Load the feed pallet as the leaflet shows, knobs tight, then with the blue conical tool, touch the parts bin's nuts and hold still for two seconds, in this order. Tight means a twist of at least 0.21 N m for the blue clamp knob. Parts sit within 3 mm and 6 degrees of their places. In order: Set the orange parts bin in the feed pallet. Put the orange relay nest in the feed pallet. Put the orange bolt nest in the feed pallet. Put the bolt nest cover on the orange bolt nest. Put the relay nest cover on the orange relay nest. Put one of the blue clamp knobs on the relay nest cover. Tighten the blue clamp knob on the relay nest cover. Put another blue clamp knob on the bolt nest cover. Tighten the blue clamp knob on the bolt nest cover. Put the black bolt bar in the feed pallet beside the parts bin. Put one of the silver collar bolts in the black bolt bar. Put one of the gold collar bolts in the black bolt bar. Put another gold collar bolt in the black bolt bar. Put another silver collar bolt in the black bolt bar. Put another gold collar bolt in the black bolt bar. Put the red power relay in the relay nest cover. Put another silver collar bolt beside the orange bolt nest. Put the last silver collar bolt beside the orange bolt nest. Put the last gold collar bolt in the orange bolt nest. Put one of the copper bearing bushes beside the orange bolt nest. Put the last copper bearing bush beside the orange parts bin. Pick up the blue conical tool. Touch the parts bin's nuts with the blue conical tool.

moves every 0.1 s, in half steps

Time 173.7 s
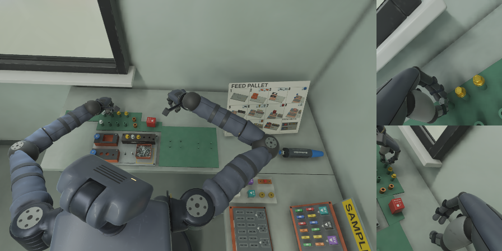C557 R497711411498599514450487585019t515530624i524564625m506564626r490540566l479539560e581677344 L408756435500600509500509400010t515467625i524443626m507442626r490460566l479461560e360699343

Lt501488497i499503499m499504498r500500498l500499498
Lt501485496i499504498m499506498r500500497l501500497
Lt501487496i499505498m499508497r500500497l501499497
L499498502i499505498r500500497l501499497
L497480500m500509496r500500497
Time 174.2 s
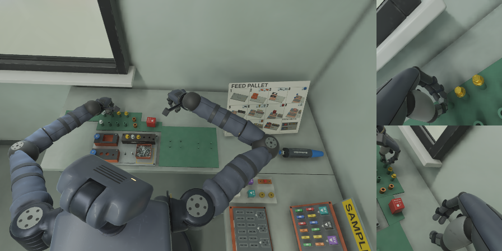C557 R497711411498599514450487585019t515530624i524564625m506564626r490540566l479539560e581677344 L408756435500600508500508400007t515464624i523443625m506441626r490460562l479460556e360699343

L500456500r500500497l500500498
L509434495
L522426485r500499497l500500498e492464501
L549448467e498474503
L571476452e510488510
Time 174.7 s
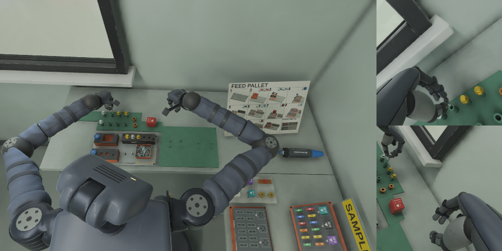C557 R497711411498599514450487585019t515530624i524564625m506564626r490540566l479539560e581677344 L413741431500600509500509400007t515464624i523443625m506441626r490459558l479460553e358692343

L585494444t500489497r500499498l500499498
L586496443
L586500443
L586500443
L586500443e537504521
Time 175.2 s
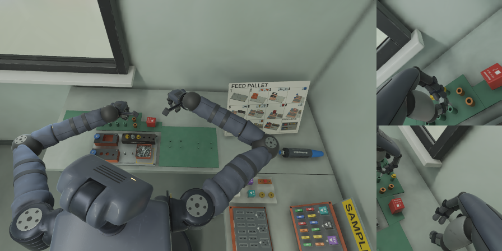C557 R497711411498599514450487585019t515530624i524564625m506564626r490540566l479539560e581677344 L437740415500600509500509400007t515464625i523444625m506441626r490458556l478459551e365694348

L584500442e547504524
L583498443e548506523
L580500446e555506523
L571502452e551506520
L561508459e544510515
